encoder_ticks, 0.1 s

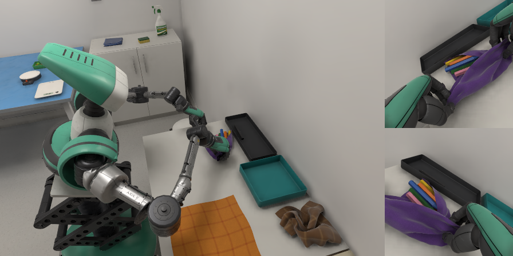R joints 94 49 -72 115 54 -73 65, 588 -93 26, -1 17 -99, 100 6 0, 0, tips 16 43 123, 21 58 126, 4 56 124, -12 51 121, -27 53 109. L joints 72 45 -49 125 45 -87 61, 546 92 28, -1 -18 -98, -100 6 0, 0, tips 16 -46 121, 20 -59 125, 5 -57 124, -12 -53 122, -27 -55 110. Torso joints 88. Base. Camera 333 -831 802, 15 77 -63, 97 -24 -5
3116,2609,1229,3359,2660,1213,2792,0,16,43,123,21,58,126,4,56,124,-12,51,121,-27,53,109,2864,2565,1491,3466,2560,1063,2744,0,16,-46,121,20,-59,125,5,-57,124,-12,-53,122,-27,-55,110,88,0,0,2048

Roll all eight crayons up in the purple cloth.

3111,2610,1226,3365,2652,1214,2798,0,17,52,120,20,49,123,4,53,124,-12,52,121,-27,54,109,2853,2574,1491,3476,2556,1070,2747,0,18,-63,113,20,-44,119,4,-52,122,-12,-53,122,-27,-55,110,88,0,0,2048
